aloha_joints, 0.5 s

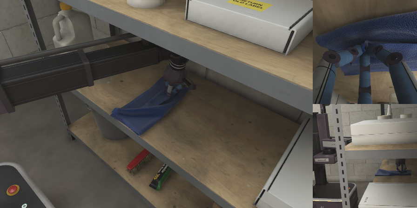R joints 21 187 187 13 -89 -163, 834 -241 554, 10 21 -97, -79 61 5, 2, tips 0 -12 148, 8 5 148, -5 3 147. Torso joints 314. Camera 223 -709 1176, 55 50 -67, 67 -74 1
[0.367, 0.187, 0.187, 0.233, -1.555, -2.845, 0.01, 0.000, -0.012, 0.148, 0.008, 0.005, 0.148, -0.005, 0.003, 0.147, 0.314]

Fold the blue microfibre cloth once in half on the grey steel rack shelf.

[0.443, 0.165, 0.165, 0.480, -1.423, -2.822, 0.00, 0.000, 0.000, 0.142, -0.008, -0.005, 0.139, 0.007, -0.004, 0.139, 0.314]
